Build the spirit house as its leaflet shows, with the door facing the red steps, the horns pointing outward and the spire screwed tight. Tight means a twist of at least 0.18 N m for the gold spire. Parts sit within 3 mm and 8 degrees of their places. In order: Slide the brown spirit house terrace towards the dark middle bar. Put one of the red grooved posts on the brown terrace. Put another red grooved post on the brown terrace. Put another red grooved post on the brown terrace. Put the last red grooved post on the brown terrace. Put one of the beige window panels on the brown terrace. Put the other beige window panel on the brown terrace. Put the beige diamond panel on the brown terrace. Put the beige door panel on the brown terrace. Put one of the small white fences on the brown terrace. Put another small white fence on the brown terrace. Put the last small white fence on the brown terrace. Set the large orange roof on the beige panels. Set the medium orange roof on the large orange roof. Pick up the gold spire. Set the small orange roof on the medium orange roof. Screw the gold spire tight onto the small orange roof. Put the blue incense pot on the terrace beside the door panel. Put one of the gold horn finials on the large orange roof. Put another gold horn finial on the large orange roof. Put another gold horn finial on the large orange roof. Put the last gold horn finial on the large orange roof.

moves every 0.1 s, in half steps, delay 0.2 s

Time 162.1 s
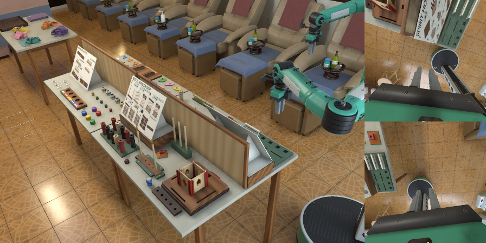C534 R690716729500600500573500569020e779651755 L600716571501600500573500568020e625666481

hold
hold
B502498501
B507491505
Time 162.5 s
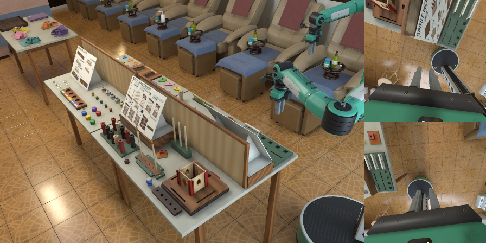C534 R690716729500600500573500569020e779651755 L600716571501600500573500568020e625666481

B515481510
B524471515
B531462519
B536456522
